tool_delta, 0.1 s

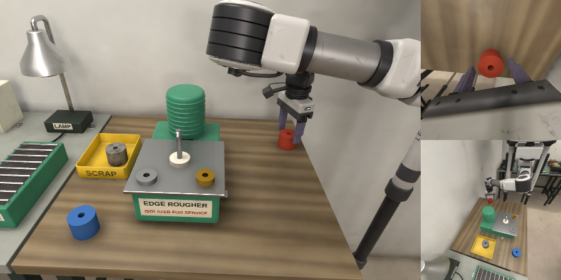R 245 431 703, 0 100 -1, -32 1 95, 72. Base. Camera 480, 1 55 84, 100 -2 0

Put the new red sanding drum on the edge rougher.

R500500513500500500500 B500500500
